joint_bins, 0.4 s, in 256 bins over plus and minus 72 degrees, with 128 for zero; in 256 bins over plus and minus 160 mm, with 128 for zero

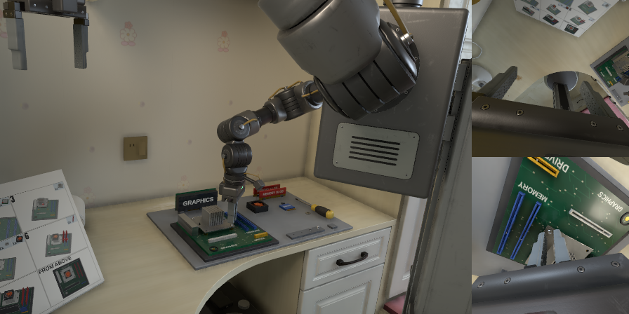R joints 63 36 -94 95 -72 -23 136, 458 -260 827, 0 0 -100, -16 99 0, 14. L joints 138 25 -133 84 -78 44 137, 556 310 1306, 0 0 -100, 0 -100 0, 110. Torso joints 850. Base. Camera 9 787 1351, 38 -88 -27, -91 -41 7

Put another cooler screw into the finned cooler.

138 130 118 136 130 133 51 31 128 128 128 128 128 128 128 255 127 128 128 128
